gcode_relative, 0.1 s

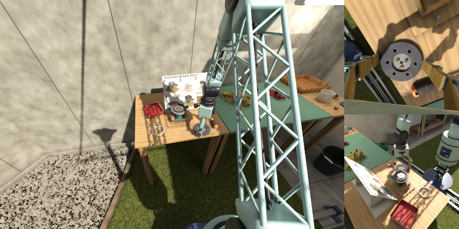R 697 -156 16, 0 0 -100, 82 -57 0, 142. Base. Camera 62 194 778, 73 -14 -67, -19 -98 0

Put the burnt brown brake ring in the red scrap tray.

G91 G1 X0.0 Y0.0 Z8.1
